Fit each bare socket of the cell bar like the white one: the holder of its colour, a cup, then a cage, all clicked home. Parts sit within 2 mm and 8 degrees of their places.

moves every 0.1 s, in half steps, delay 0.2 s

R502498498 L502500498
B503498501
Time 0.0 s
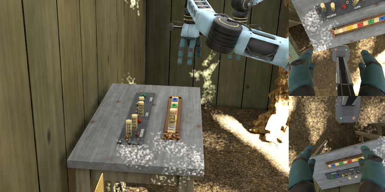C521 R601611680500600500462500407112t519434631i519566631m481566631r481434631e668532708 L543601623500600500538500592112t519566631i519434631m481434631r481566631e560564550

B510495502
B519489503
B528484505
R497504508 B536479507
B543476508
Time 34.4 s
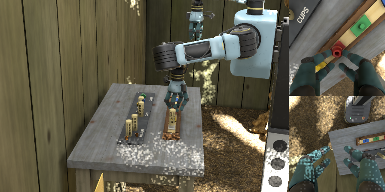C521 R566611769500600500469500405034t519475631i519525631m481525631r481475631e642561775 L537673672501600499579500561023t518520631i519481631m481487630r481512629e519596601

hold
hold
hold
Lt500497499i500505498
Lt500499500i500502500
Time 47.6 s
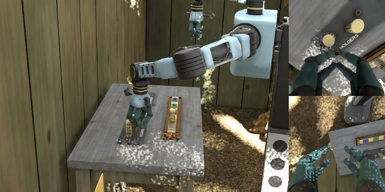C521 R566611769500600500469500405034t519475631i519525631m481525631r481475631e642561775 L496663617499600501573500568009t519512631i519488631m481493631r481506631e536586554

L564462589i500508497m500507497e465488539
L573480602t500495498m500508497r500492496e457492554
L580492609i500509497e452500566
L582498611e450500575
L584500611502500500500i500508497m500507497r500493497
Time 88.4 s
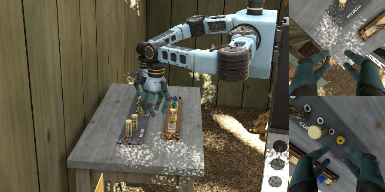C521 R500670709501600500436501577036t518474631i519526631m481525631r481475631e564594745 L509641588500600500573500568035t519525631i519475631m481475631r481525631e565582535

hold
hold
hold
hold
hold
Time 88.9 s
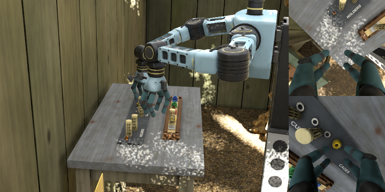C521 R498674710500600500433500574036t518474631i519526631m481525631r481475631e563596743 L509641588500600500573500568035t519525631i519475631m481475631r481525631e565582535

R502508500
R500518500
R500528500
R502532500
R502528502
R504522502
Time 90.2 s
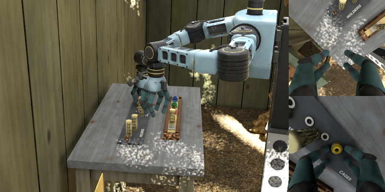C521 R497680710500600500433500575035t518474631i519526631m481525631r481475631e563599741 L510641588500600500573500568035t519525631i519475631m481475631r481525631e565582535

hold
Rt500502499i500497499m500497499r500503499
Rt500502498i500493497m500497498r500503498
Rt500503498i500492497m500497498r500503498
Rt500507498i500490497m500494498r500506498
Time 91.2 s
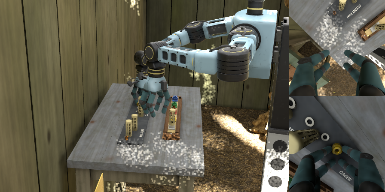C521 R497680709500600500433500574022t518481631i519520631m481511629r481489629e563599741 L510641588500600500574500568035t519525631i519475631m481475631r481525631e565582535

R502482502
R504460500
R507426493
R517402484
R533392463e502440526
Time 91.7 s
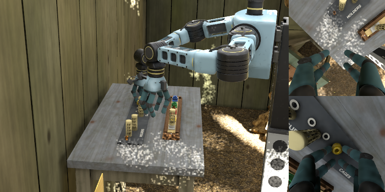C521 R497677709500600500433500574022t518481631i519520631m481510628r481489628e563598741 L509642588500600500574500568035t519525631i519475631m481475631r481525631e565582535

R549396441
R563414418
R574432405
R581452394
R585470388500500498500
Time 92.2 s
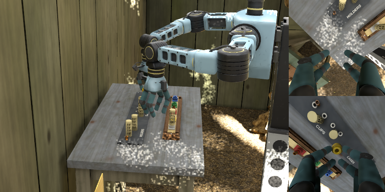C521 R506656697499600500433499574022t518481631i519520631m481510628r481489628e563586747 L509641588500600500573500568035t519525631i519475631m481475631r481525631e565582535

R588490386
R588508386
R587528390500500498500
R581546396
R572568407500500498500
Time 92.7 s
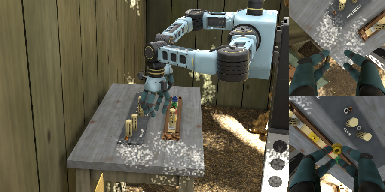C521 R522654676499600501433499574022t518481631i519520631m481510628r481489628e561585741 L509641588500600500573500568035t519525631i519475631m481475631r481525631e565582535

R560580424
R542580448
R526566472
R513542489
hold
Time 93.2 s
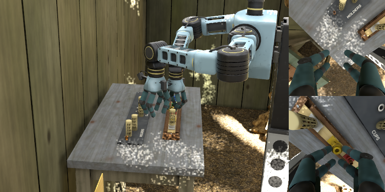C521 R534669658501600502433499574022t518481631i519520631m481510628r481489628e557593728 L509641588500600500573500568035t519525631i519475631m481475631r481525631e565582535

hold
hold
hold
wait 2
R502502502
R502504502
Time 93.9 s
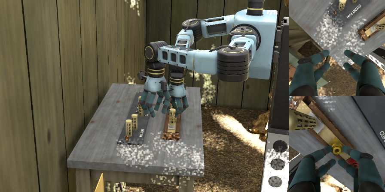C521 R534672658501600501433500574022t518481631i519520631m481510628r481489628e557595727 L509641588500600500573500568035t519525631i519475631m481475631r481525631e565582535

R504508502
R504508502
R502508502
R502506500
hold
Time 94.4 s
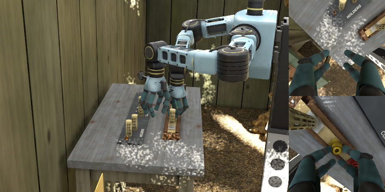C521 R535673658501600501433500574022t518481631i519520631m481510628r481489628e557595727 L509641588500600500573500568035t519525631i519475631m481475631r481525631e565582535

hold
hold
Rt500503499i500495499
Rt500499500i500499500
Rt500498500i500502500m500502500r500498500
R502500502t500496500i500504500m500505500r500495500
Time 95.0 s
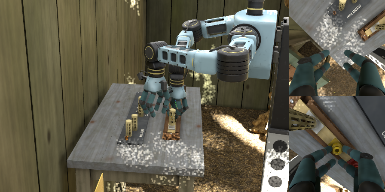C521 R535674658501600501433500574023t518481631i519520631m481510628r481489628e557596727 L509641588500600500573500568035t519525631i519475631m481475631r481525631e565582535

Rt500496500i500505500
Rm500504500r500496500
Ri500501500m500507502r500493502
Rm500507502r500493502
Rm500507502r500493502
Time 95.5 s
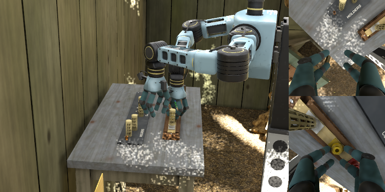C521 R534674658501600501433500574032t518476631i519525632m481515629r481485629e557596727 L509641588500600500573500568035t519525631i519475631m481475631r481525631e565582535

Rm500505501
Rr500497501
hold
R504494502
R504486502r500499500
R504478504
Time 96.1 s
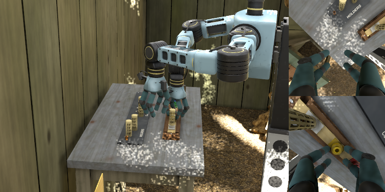C521 R535674658501600501433500574032t518476631i519525632m481523631r481477631e557596727 L509641588500600500573500568035t519525631i519475631m481475631r481525631e565582535

R502474504
R502476504498500502500
R502482502
hold
R502494502500500500500
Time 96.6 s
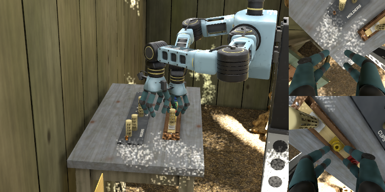C521 R535670658500600500433500574032t518476631i519525632m481523631r481476631e557594728 L509641588500600500573500568035t519525631i519475631m481475631r481525631e565582535

hold
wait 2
Rt500505500i500494500m500496501r500505500
hold
Rt500505500i500494499m500496500
Rt500505500i500494500m500495500r500505500
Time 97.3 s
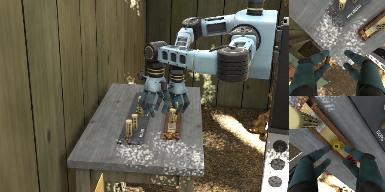C521 R535669658500600500433500574031t518477631i519524632m481523631r481477631e557593729 L509641588500600500573500568035t519525631i519475631m481475631r481525631e565582535

Rt500505500i500494500m500494500r500505500
Rt500505500i500495500r500505500
Rt500505500i500494500m500495500r500505500
R502500502t500505500i500495500m500494500r500505500
Rt500502500i500498500m500498500r500502500
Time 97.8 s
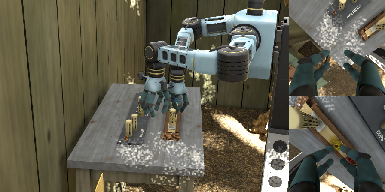C521 R535669658500600500433500574013t518486631i519514631m481515631r481485631e557593729 L509641588500600500573500568035t519525631i519475631m481475631r481525631e565582535

Rt500504499i500494498m500494498r500505498
Rt500501500i500499500m500498500r500502500
Rt500503499i500495498m500495498r500504499
Rt500505498i500492497m500491497r500508497
Rt500499500i500501500m500501500r500500501
Rt500498501i500503501m500503501
hold
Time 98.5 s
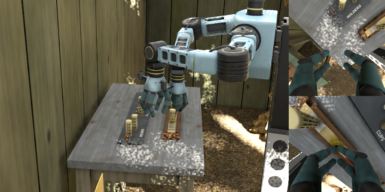C521 R535669658500600500433500574000t518492630i519506629m481506630r481493630e557593729 L509641588500600500573500568035t519525631i519475631m481475631r481525631e565582535

hold
R502500500
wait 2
R502500502
hold
R504504502
R504510502
R504514502
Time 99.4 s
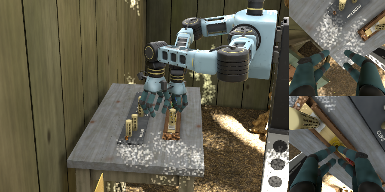C521 R535669658500600500433500574004t518490631i519510631m481510631r481490631e557593728 L509641588500600500573500568035t519525631i519475631m481475631r481525631e565582535

R502516502
R502520502
R502524502i500500501
R502526504
R504530504
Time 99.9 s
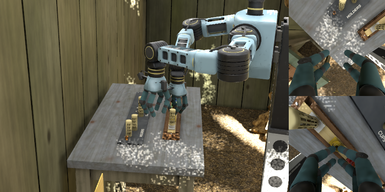C521 R535671658499600500433500574003t518490631i519510630m481510631r481490631e557594728 L510641588500600500573500568035t519525631i519475631m481475631r481525631e565582535

R502528502
Rt501500501
Ri500501502
Rt501501500i500498500m500497499r500504498
Rt501504499i500493498m500492497r500509496
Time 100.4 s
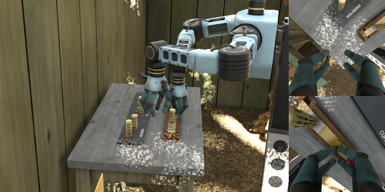C521 R535672658498600499433499575003t518491630i519510630m481510631r481490631e557595728 L510641588500600500574500568035t519525631i519475631m481475631r481525631e565582535

Rt500507497i500488495m500488494r500513494
R500522502m500490495r500511495 L496498502t500496500i500505500m500504500r500496500
R500506502t500501499i500495498m500497498r500503498 L487488509500502500500
R502484504t500490501i500506501m500510501r500490501 L474482520500506500500t500496500i500505500r500496500
R505446510t500484502i500515502m500518502r500481502 L449490541500512500500t500497500i500504500m500504500r500496500
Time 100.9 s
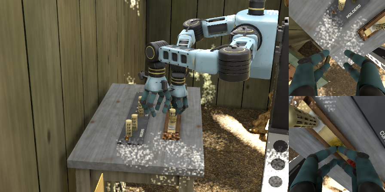C521 R535672658498600499433499574002t518492629i519510629m481506629r481494629e557595728 L510641588500600500573500568034t519525631i519475631m481475631r481525631e565582535

R510406519t500483502i500516502m500518502r500481502 L431506558500518500500t500497499i500505499m500504499r500496499
R518384541t500490501 L422532571500522500500t500498500i500501500m500502500r500498500e396498553
R526380562 L420558573500524500500t500496499i500507498m500506498r500494498e397504563
R529390584 L426584567500528502500t500501501i500500501m500499501r500501501e409508564
R535402597 L433606558500530502500t500496499i500507498m500506498r500493498
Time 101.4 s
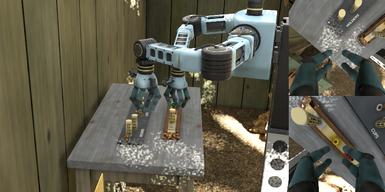C521 R536658662499600500433500574033t518475631i519524631m481524631r481476631e558586736 L497643598501600500580499560021t519519630i519482631m481481630r481519630e548582544

R538416611 L448620545500528504500t500501501i500497501m500498501r500502501
R541430619 L463626531500526504500
R543446629 L478612520500520504500
R546458632 L491588511500516502500
R548472636 L498554504t500501500
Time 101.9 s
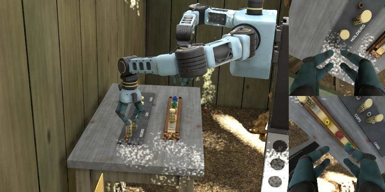C521 R543640683499600500433500574034t518475631i519525631m481525631r481474631e571578757 L485665608501600500590499543019t519518631i519483631m481482630r481518630e535588556

R548482638
R548490640
R548496640e645504570
R548500640e649508555 L502500500500500502500
R548502638e650510539
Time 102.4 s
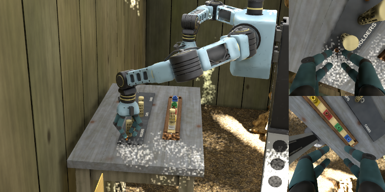C521 R551635708499600500433500574034t518475631i519525631m481525631r481474631e591577773 L484674609501600500592499539022t519519631i519481631m481481631r481519631e533590558

R548504638
R548506638
R546508638
R546510638 L502498500
R546514634
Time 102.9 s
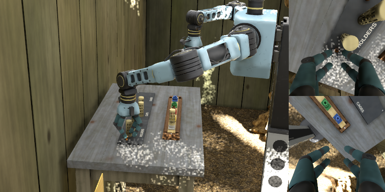C521 R560636736499600499433500574034t518475631i519525631m481525631r481474631e622580781 L484674609500600500592500539022t519519631i519481631m481481631r481519631e533590558

R543518627
R537524603
R527524576
R518520545
hold
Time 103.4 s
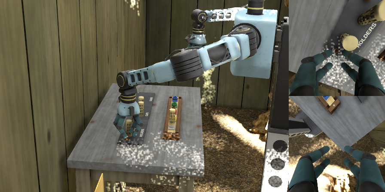C521 R569639764499600499433500574034t518475631i519525631m481525631r481474631e645582778 L484674609500600500592500539022t519519631i519481631m481481631r481519631e533590558

hold
hold
hold
hold
hold
L502500498
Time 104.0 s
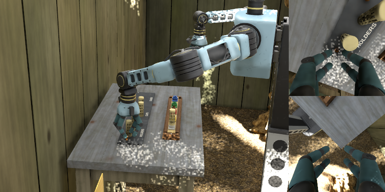C521 R571641768500600500433500574034t518475631i519525631m481525631r481474631e647582777 L484674609500600500592500539022t519519631i519481631m481481631r481519631e533590558

R500500496 L500500498
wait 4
L502500496
L504504496
L503508494
L502512496
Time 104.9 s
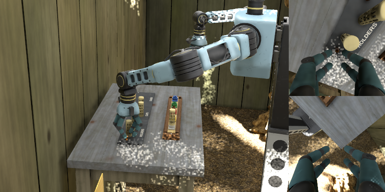C521 R570642768500600500433500574034t518475631i519525631m481525631r481474631e646582777 L484674609500600500592500539022t519519631i519481631m481481631r481519631e533590558

R502498500 L502518498
L502522500
L502520500
L502518498
hold
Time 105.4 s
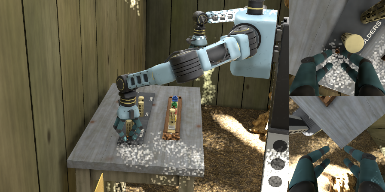C521 R570641768500600500433500574034t518475631i519525631m481525631r481474631e646582777 L484678608500600500592500539022t519519631i519481631m481481631r481519631e533592558

hold
hold
hold
Lt500495500i500505500m500504500r500496500
hold
Lt500495500i500505500r500496500
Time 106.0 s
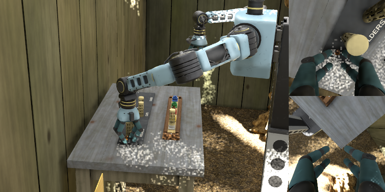C521 R570641768500600500433500574034t518475631i519525631m481525631r481474631e646582777 L484679608500600500592500538021t519519631i519482631m481481631r481519631e533592559

Lt500495500i500505500m500504500r500496500
Lt500495500i500505500m500504500r500496500
Lt500495500i500505500r500496500
Lt500500499i500500499m500504501r500496501
Lt500501499i500500499m500504500r500496500
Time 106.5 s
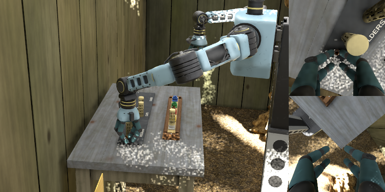C521 R570641768500600500433500574034t518475631i519525631m481525631r481474631e646582777 L484679608500600500592500539009t519512632i519487632m481487631r481513631e533592559

L502500500m500504500r500495500
Lm500505500r500494500
Lm500505500
hold
Lt500497499i500505498m500504498r500496497
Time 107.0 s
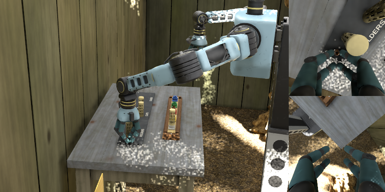C521 R570641768500600500433500574034t518475631i519525631m481525631r481474631e646582777 L484680608500600500592500539011t519513631i519487631m481492631r481507631e533592559

Lt500495498i500509497m500507496r500492495
hold
Lt500495498
Lm500507497r500493497
hold
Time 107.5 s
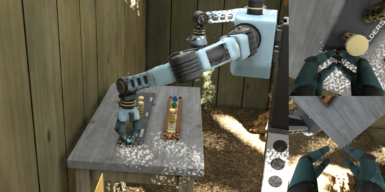C521 R570641768500600500433500574034t518475631i519525631m481525631r481474631e646582777 L484680608500600500592500539008t519512630i519489631m481493631r481506630e533592559

hold
L502482500
L502460500
L502430500
L504404500500498500500
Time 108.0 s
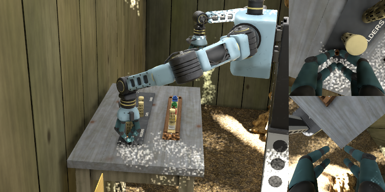C521 R570641768500600500433500574034t518475631i519525631m481525631r481474631e646582777 L484677608500600500592500539008t519512630i519488631m481493630r481506630e533591558

L511384507500492500500
L522378516500484498500
L541392535500478498500
L563416553500472498500
L583448571500468500500e493482507
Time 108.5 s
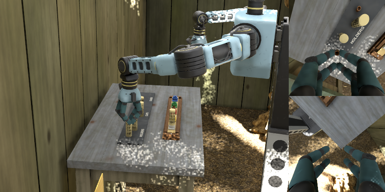C521 R570641768500600500433500574034t518475631i519525631m481525631r481474631e646582777 L487656611500600500589500545008t519512630i519488631m481494630r481506630e536585554

L594472582500466500500
L602490587500464500500
L606498589500462498500
L606500591500460498500
L606500591502460498500
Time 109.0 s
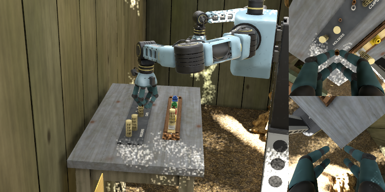C521 R570641768500600500433500574034t518475631i519525631m481525631r481474631e646582777 L503649625499600500578501563008t519512630i519488631m481494630r481506630e535583555

L606500589502460500500
L604504587502462500500e456506572
L595524580502464500500e458514576
L582548569502466498500e465524577
L565574555502470498500
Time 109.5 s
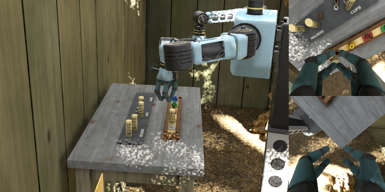C521 R570642768500600500433500574034t518475631i519525631m481525631r481474631e646582777 L526650645499600499556501583008t519512630i519488631m481494630r481506630e525585570

L548590538502472498500
L530586521502478500500
L517570509502486500500
L508544501
hold
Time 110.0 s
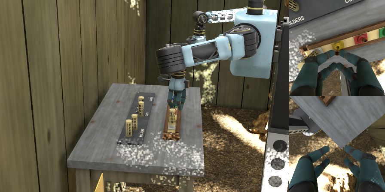C521 R570642768500600500433500574034t518475631i519525631m481525631r481474631e646582777 L535666653500600499539501592008t519512630i519488631m481494630r481506630e522593580

L502508498500498500500
hold
hold
hold
hold
